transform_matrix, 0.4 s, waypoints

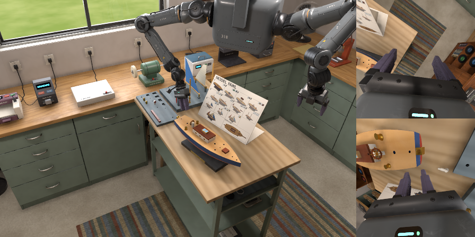R 166 -257 166, 26 37 -89, -25 -87 -43, 29. L 266 428 459, -34 5 -94, 21 98 -3, 94. Base. Camera 1525 402 1237, -71 -37 -61, -46 89 0
right matrix: 0.933 -0.247 0.263 0.166 -0.333 -0.868 0.368 -0.257 0.138 -0.431 -0.892 0.166; gripper: 0.029
left matrix: -0.915 0.210 -0.344 0.266 0.207 0.977 0.045 0.428 0.346 -0.030 -0.938 0.459; gripper: 0.094
base: 0.000 0.000 0.000

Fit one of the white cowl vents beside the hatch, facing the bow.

right matrix: 0.930 0.206 0.306 0.140 0.052 -0.894 0.445 -0.284 0.365 -0.398 -0.842 0.137
left matrix: -0.916 0.210 -0.342 0.266 0.207 0.977 0.045 0.428 0.344 -0.029 -0.939 0.459
